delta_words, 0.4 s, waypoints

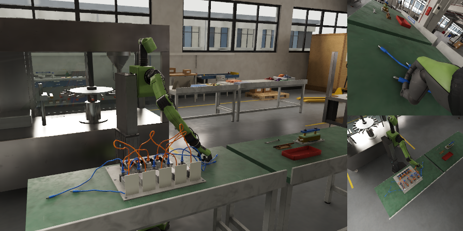R 226 780 1797, 2 99 15, 99 0 -15, 0, tips 17 37 105, 19 56 107, 6 44 69, -10 40 61. Base. Camera 1629, 0 24 97, 100 -1 0

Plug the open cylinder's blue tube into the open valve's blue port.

R right 6 up 33 tipnear 2 ccw 1 tipleft 5 open 1t505527480i506475479m500500496r500501496 B500500500
